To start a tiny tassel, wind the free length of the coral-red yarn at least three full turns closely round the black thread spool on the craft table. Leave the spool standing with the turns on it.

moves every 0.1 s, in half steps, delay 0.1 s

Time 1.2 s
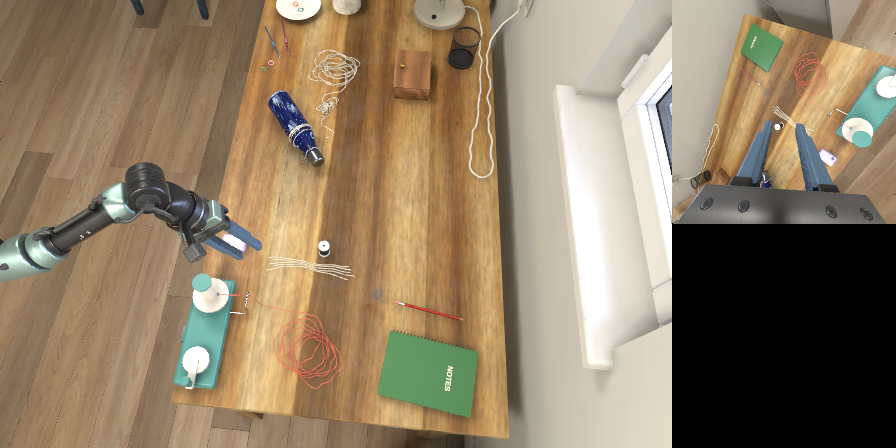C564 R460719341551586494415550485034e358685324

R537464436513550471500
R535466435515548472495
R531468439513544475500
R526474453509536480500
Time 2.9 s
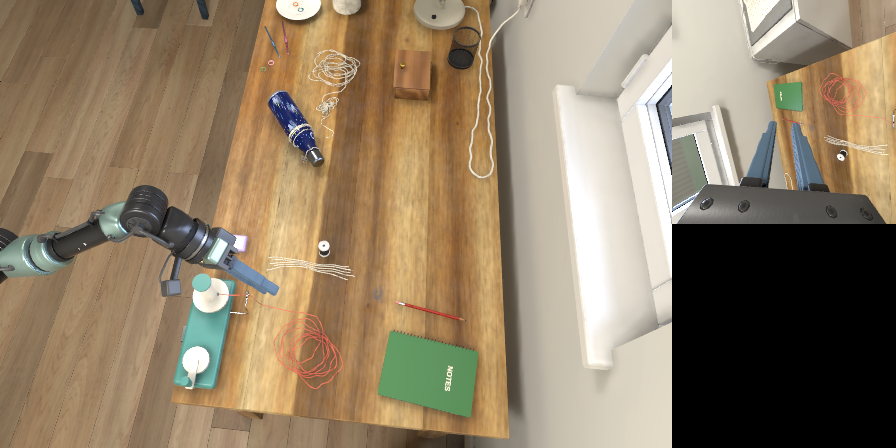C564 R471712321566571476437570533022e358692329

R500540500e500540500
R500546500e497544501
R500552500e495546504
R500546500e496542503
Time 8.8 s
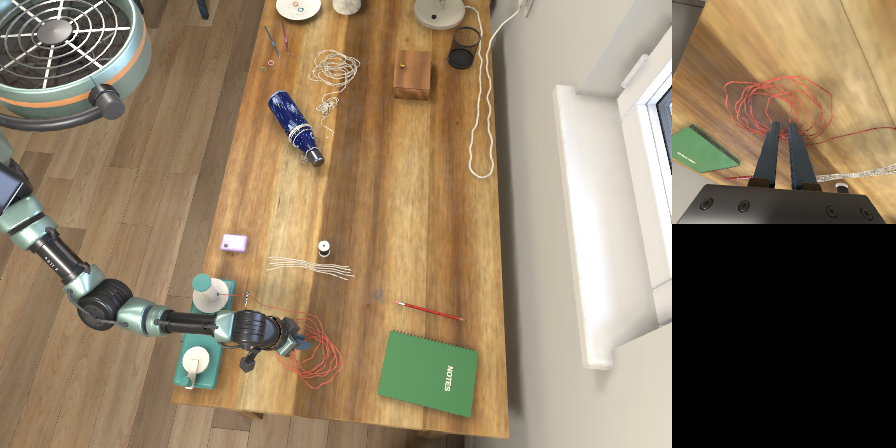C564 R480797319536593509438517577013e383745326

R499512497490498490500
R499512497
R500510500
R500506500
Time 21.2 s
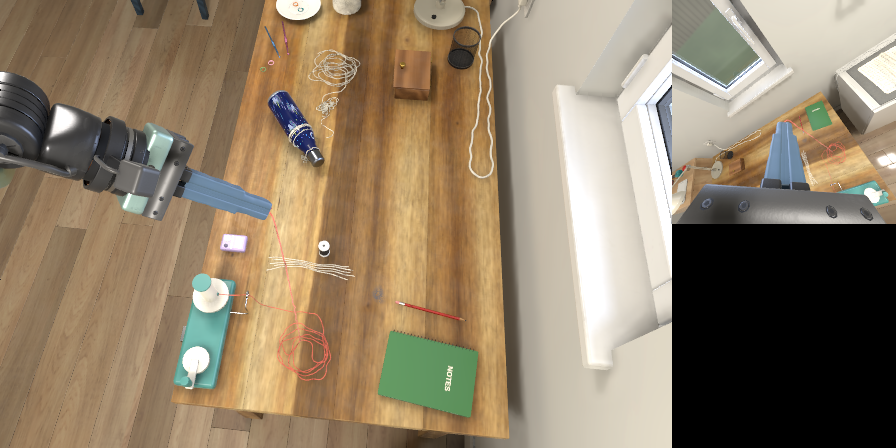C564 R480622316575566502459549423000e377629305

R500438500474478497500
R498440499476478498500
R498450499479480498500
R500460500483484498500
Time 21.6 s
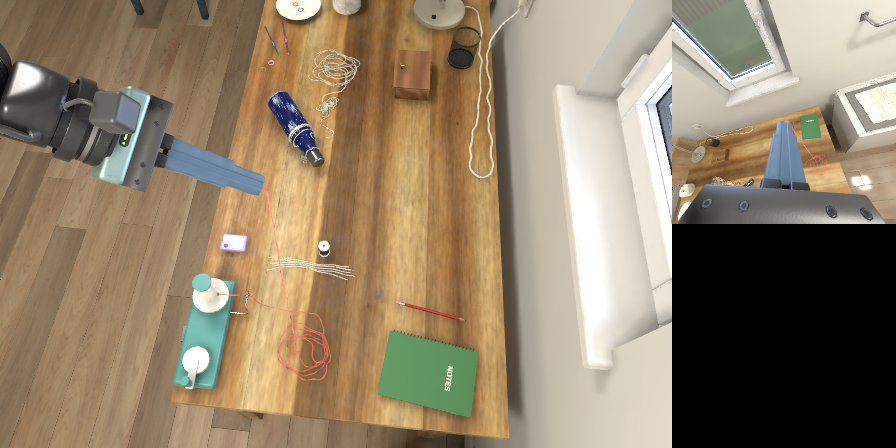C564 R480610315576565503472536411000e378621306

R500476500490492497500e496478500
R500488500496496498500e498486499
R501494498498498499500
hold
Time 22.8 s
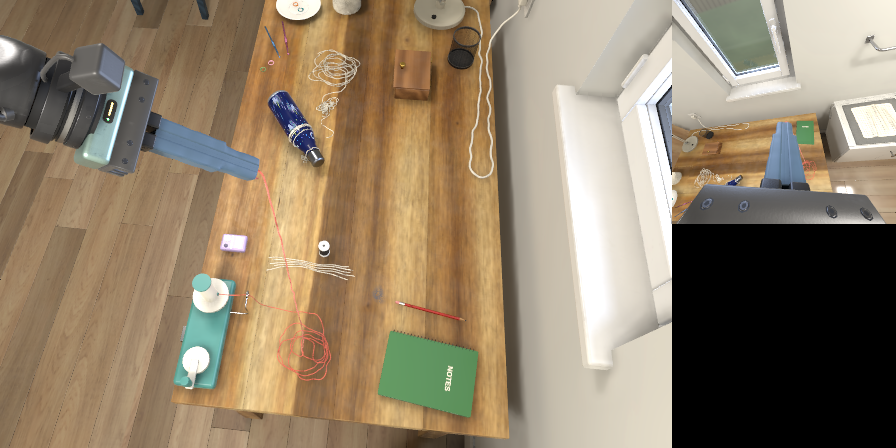C564 R480604315577564504481528406000e378616306

hold
hold
hold
hold
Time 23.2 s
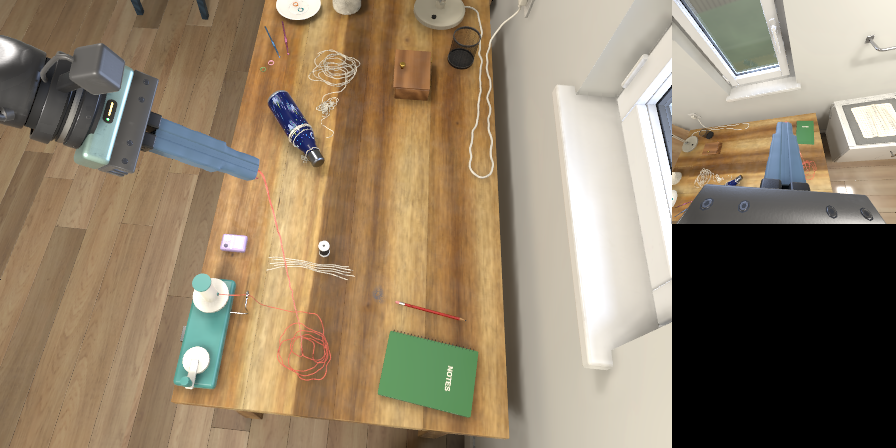C564 R480604315577564504481528406000e378616306

hold
hold
hold
hold
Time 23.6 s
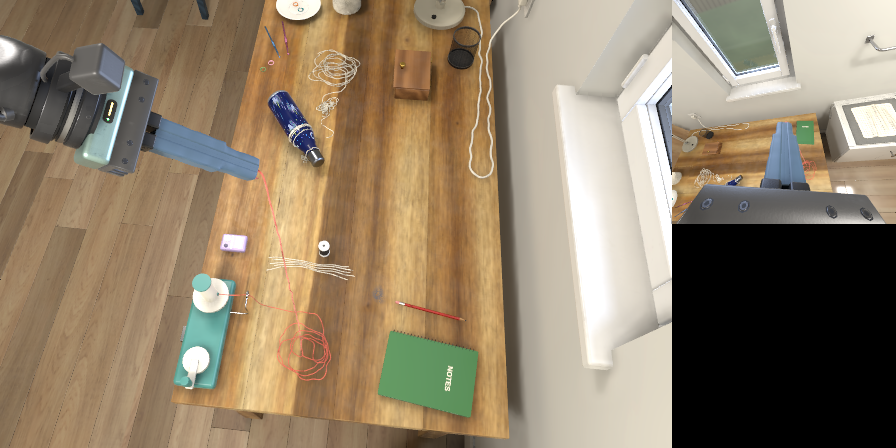C564 R480604315577564503481528406000e378616306

hold
hold
hold
hold
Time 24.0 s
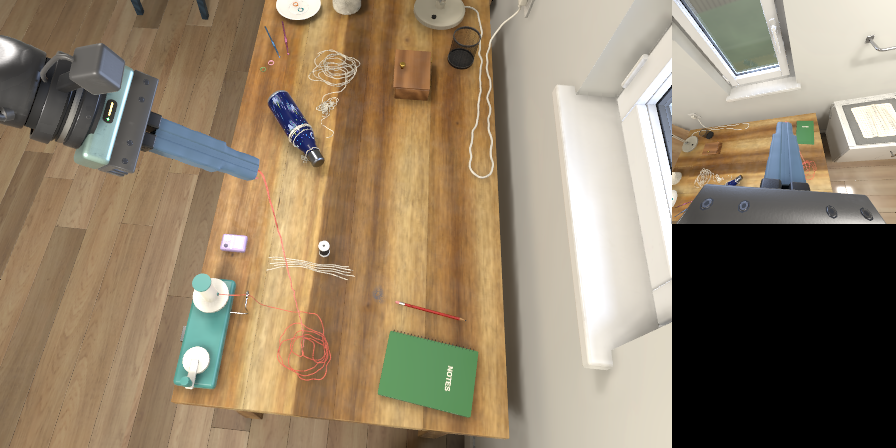C564 R480604315577564503481528406000e378616306

hold
hold
hold
hold
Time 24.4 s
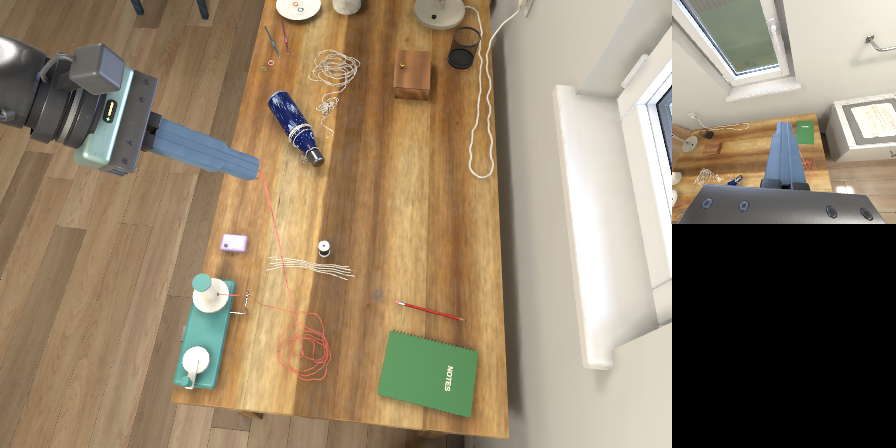C564 R480604315577564504481528406000e378616306

hold
hold
hold
hold
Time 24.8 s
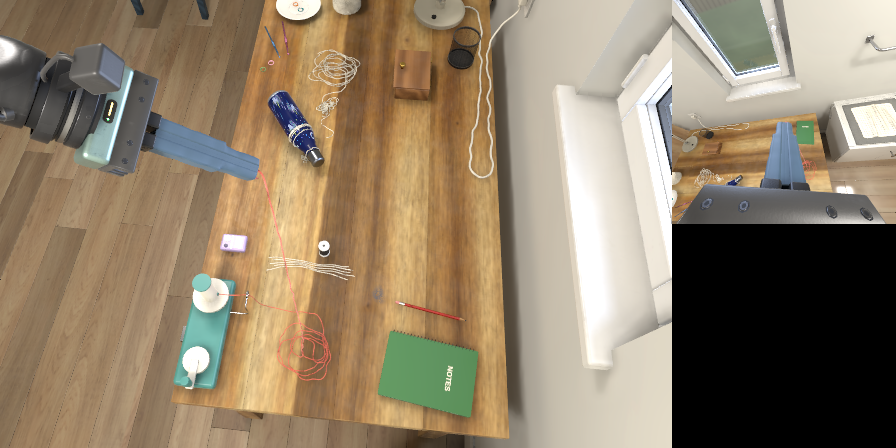C564 R480604315577564504481528406000e378616306

hold
hold
hold
hold
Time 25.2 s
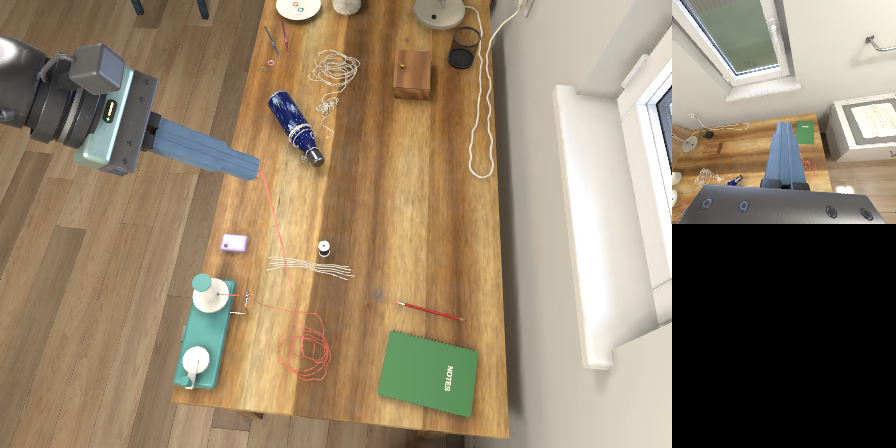C564 R480604315577564503481528406000e378616306

hold
hold
hold
hold
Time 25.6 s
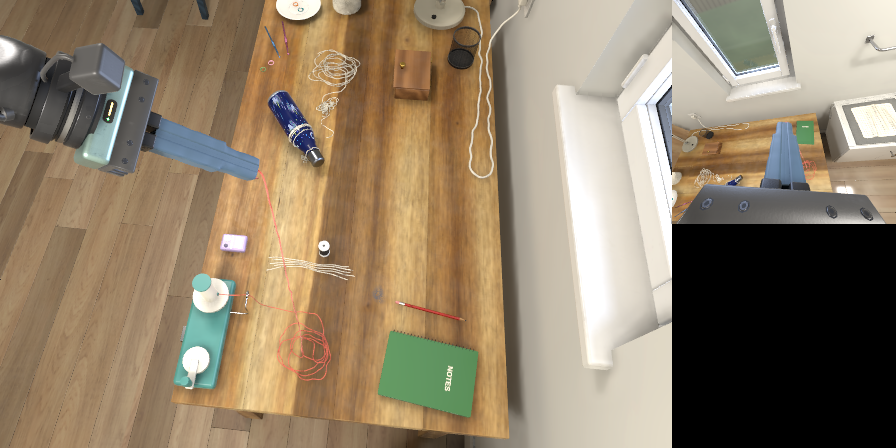C564 R480604315577564503481528406000e378616306

hold
hold
hold
hold
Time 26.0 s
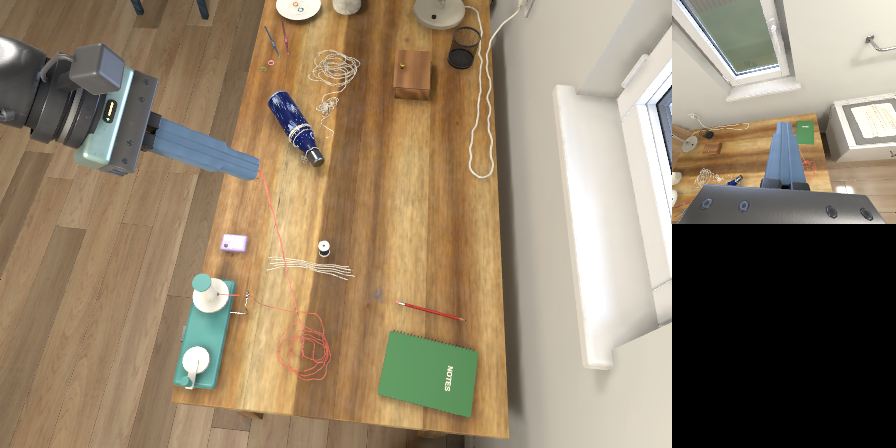C564 R480604315577564503481528406000e378616306

hold
hold
R496510541497498501500
R494518583495496502500
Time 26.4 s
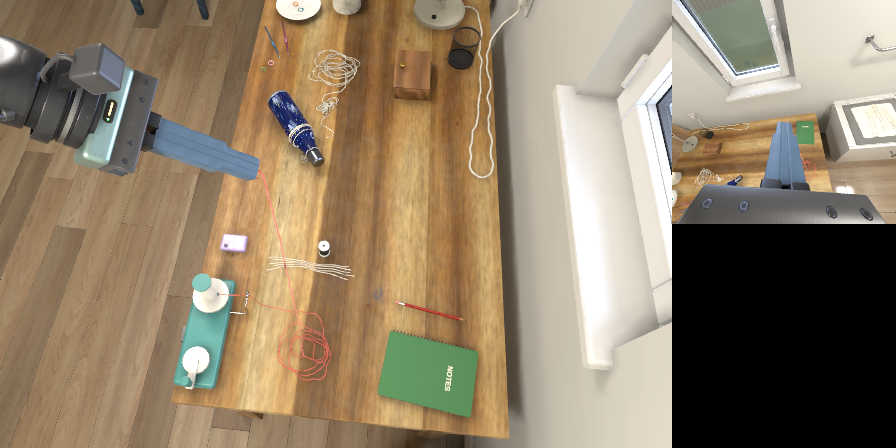C564 R480604315577564503481528406000e378616306

R494520599494494499500
R493522596494494499500
R492528594495496502500
R493532592495496502500
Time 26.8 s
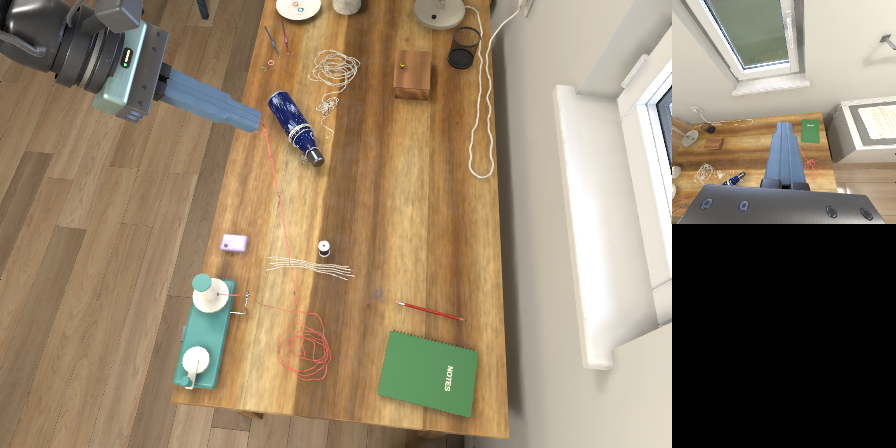C564 R479608335577564503484524404000e381619307

R494542587496494500500e517508511
R495554581494494499500
R494562574494494499500
R495568568495494502500
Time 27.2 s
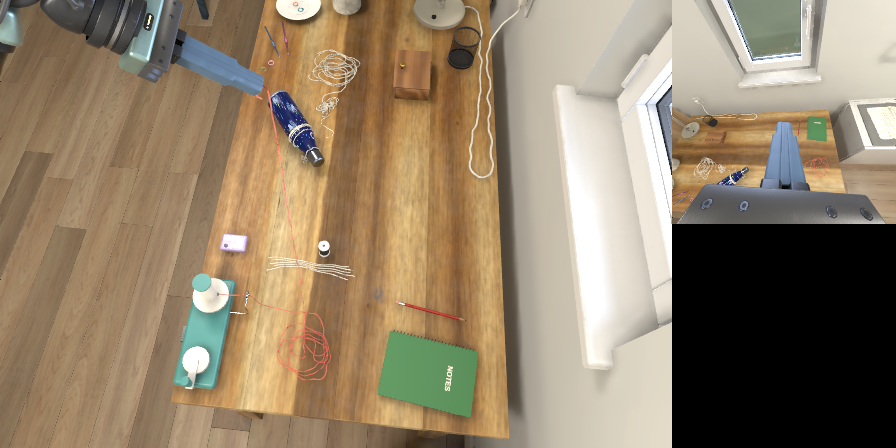C564 R477617354577564503487519403000e385621310

R494572565495494502500
R494574565494494499500
R495574568494494499500
R496572566495494502500
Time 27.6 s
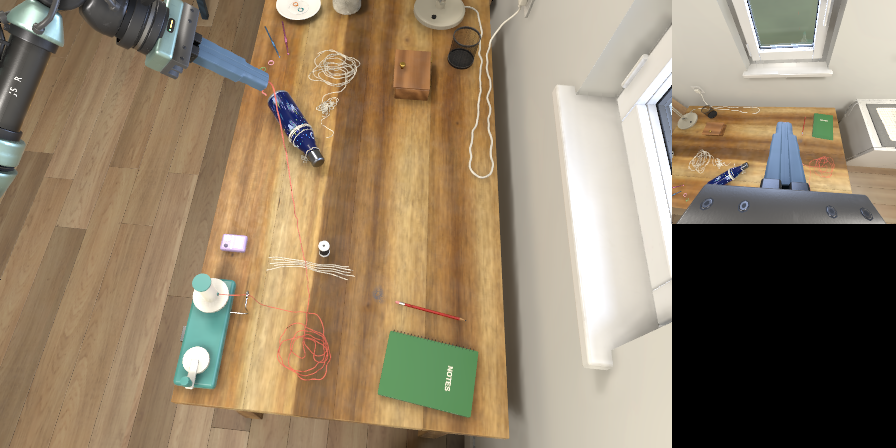C564 R476633369577564503492515401000e389628313

R496572566495494502500
R494572565494494499500
R494572565494494499500
R494572565495494502500
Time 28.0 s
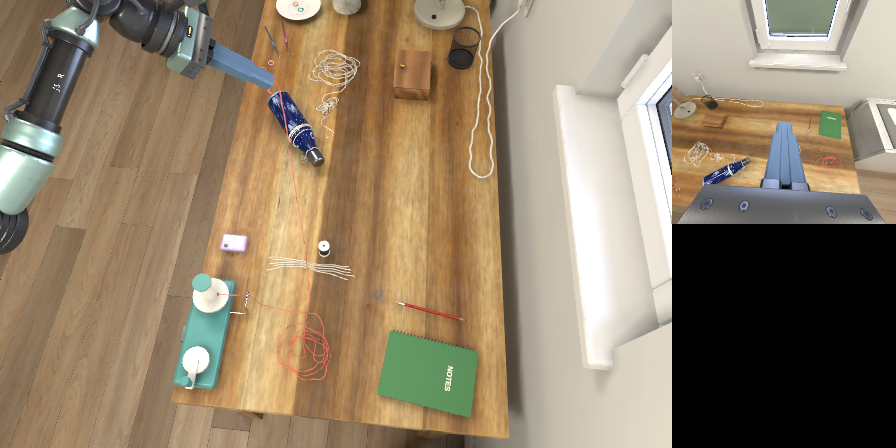C564 R475649384577564503496510401000e394633318

R493572567495494502500
R494572565494496499500
R496572566494496499500
R496572566494494499500
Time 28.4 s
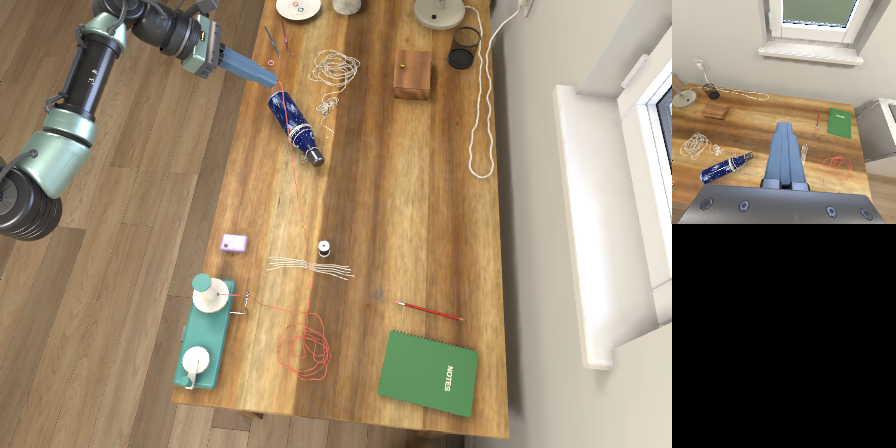C564 R474667400577564503500504400000e402641329

R494572565494494499500
R501568562495494502500
R541544550
R584522534
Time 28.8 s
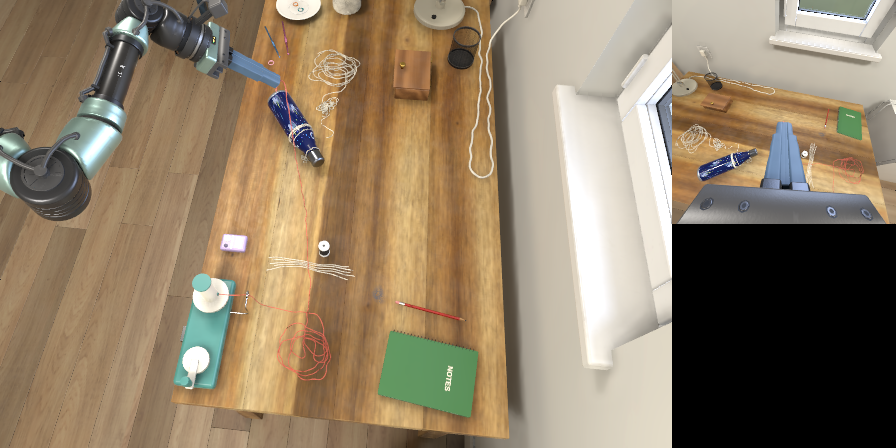C564 R473681412576564503504500400000e406645338

R603510515
R607506499
R607504483
R602506467
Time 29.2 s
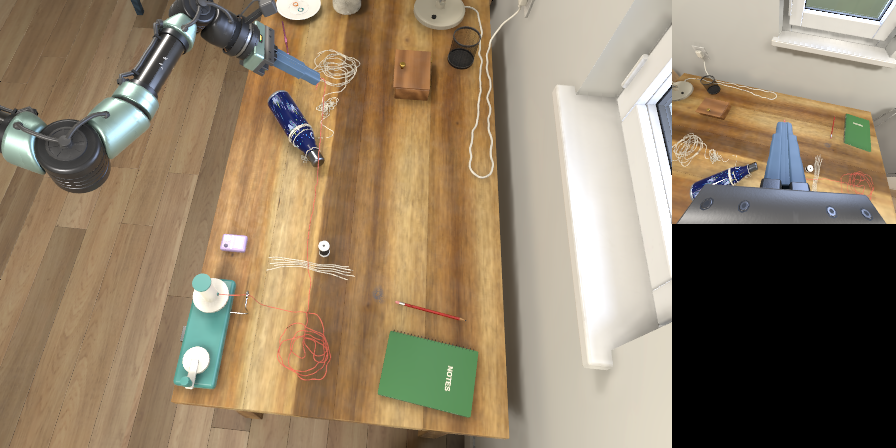C564 R497685417576565503504500400000e411644350

R597506450
R591506438
R578506424
R566504411499500497500
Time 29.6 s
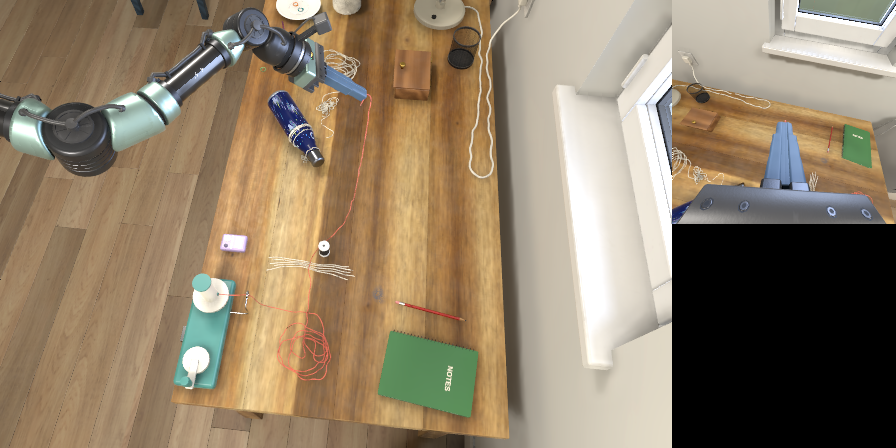C564 R515687408576565503504500400000e412643353

R552504401
R534506396
R514510394e485496451
R499510393e478500440
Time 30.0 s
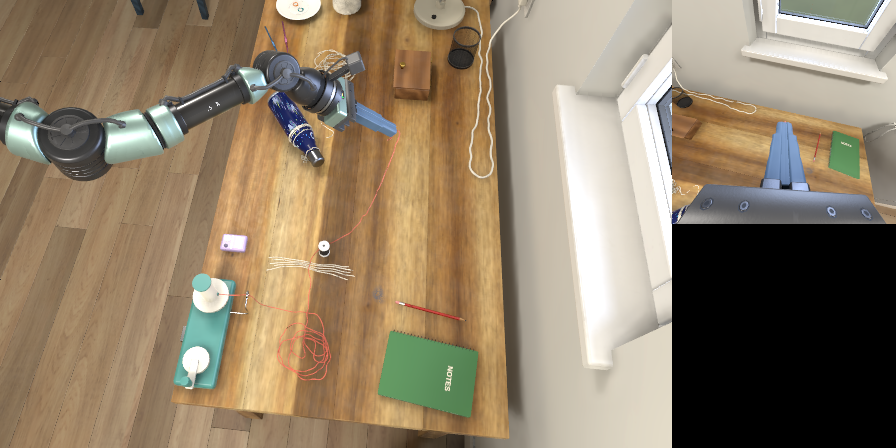C564 R527689384576564503504500400000e410642346

R482508395
R465510401
R448510408
R433510418501500498500
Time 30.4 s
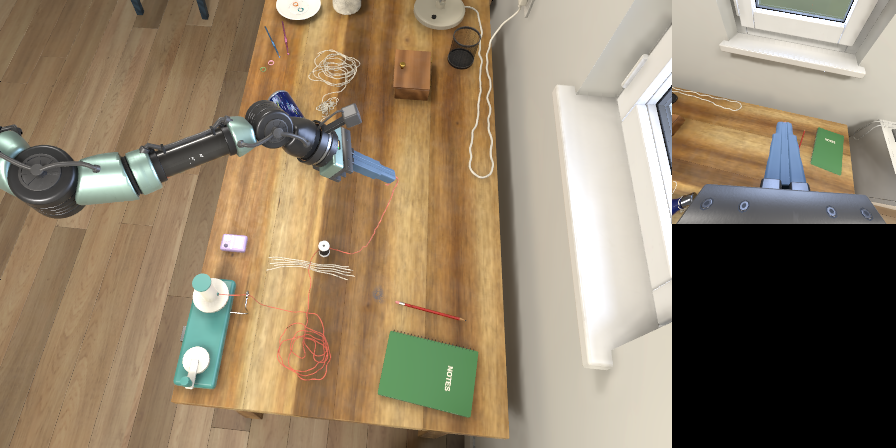C564 R521691361577564503504500400000e401645329

R421510432
R410512447501500498500
R402512463499500497500
R397512481499500497500
